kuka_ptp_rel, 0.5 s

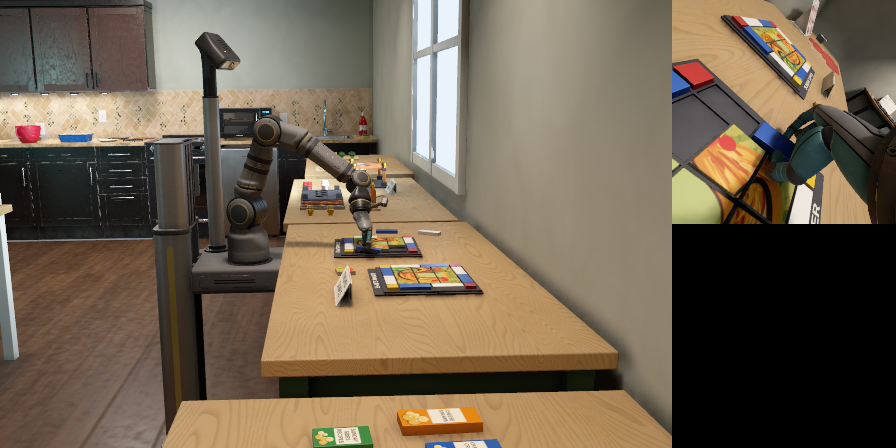R joints 23 11 14 116 -49 56 114, 424 -167 20, 6 -1 -100, -4 -100 0, 12, tips 14 22 90, 14 57 92, 5 38 52. Torso joints 453. Base. Camera 259 -2117 476, 4 98 -19, 100 -4 -1

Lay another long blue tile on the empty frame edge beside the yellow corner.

PTP_REL {A1 0.03, A2 -1.29, A3 0.16, A4 -0.76, A5 1.33, A6 1.31, A7 -1.81}
GRIP(16.7)
SET_thumb({thumb_x -0.4, thumb_y -8.3, thumb_z 2.1})
SET_index({index_x -0.6, index_y 7.9, index_z 1.5})
